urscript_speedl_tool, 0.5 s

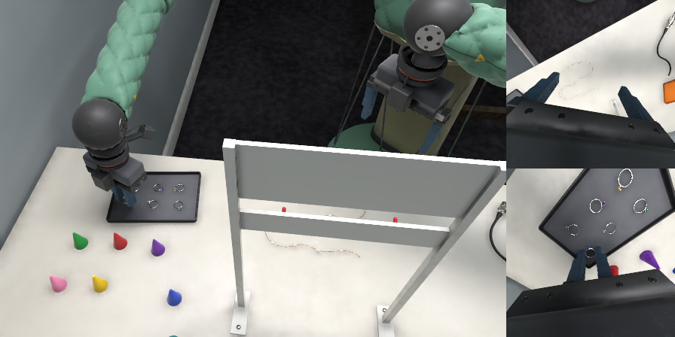R -271 708 476, -3 100 -5, 88 0 -48, 19. L 250 524 499, 0 100 0, 71 0 -70, 110. Camera 746, 0 79 62, 100 1 0

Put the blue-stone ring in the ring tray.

speedl(in_tool([0.001, -0.001, 0.031, 0.00, 0.00, 0.00]), a=5) # right
rq_move(224) # right
speedl(in_tool([0.000, 0.000, 0.000, 0.00, 0.00, 0.00]), a=5) # left
rq_move(0) # left
